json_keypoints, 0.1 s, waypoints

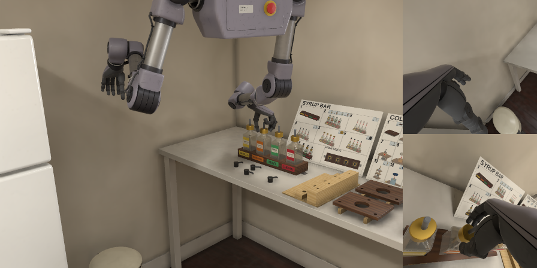R 356 -334 163, 0 0 -100, -18 -98 0, 45, tips 15 17 124, 23 77 125, 5 76 125, -11 40 66, -27 37 59. L 430 331 396, 0 0 -100, -100 0 0, 96, tips 15 12 123, 26 -105 124, 5 -106 125, -16 -106 122, -40 -102 103. Base. Camera -1183 706 703, 87 -40 -29, -43 -90 -4
{"right": {"points": [355.6, -333.7, 283.2, 361.5, -302.1, 163.1, 350.0, -365.7, 163.2], "thumb": [15.0, 16.7, 124.1], "index": [23.2, 76.6, 125.3], "middle": [5.0, 76.2, 125.2], "ring": [-11.3, 40.0, 65.8], "little": [-27.0, 37.4, 59.1]}, "left": {"points": [430.0, 330.8, 515.9, 372.0, 330.7, 395.9, 488.0, 330.7, 395.9], "thumb": [15.0, 12.0, 123.1], "index": [25.9, -105.4, 124.4], "middle": [5.0, -106.2, 125.3], "ring": [-16.1, -106.3, 121.7], "little": [-39.7, -102.0, 103.2]}, "base": [0.0, 0.0, 0.000]}

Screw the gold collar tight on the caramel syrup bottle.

{"right": {"points": [355.7, -333.5, 282.9, 361.6, -304.0, 162.9, 350.6, -363.4, 162.9], "thumb": [15.0, 19.8, 124.1], "index": [23.2, 73.0, 125.3], "middle": [5.0, 72.7, 125.2], "ring": [-11.6, 40.7, 65.1], "little": [-27.4, 37.8, 58.8]}, "left": {"points": [429.9, 330.8, 515.9, 371.9, 330.8, 395.9, 487.9, 330.8, 395.9], "thumb": [15.0, 11.9, 123.1]}, "base": [-0.2, 0.1, 0.000]}
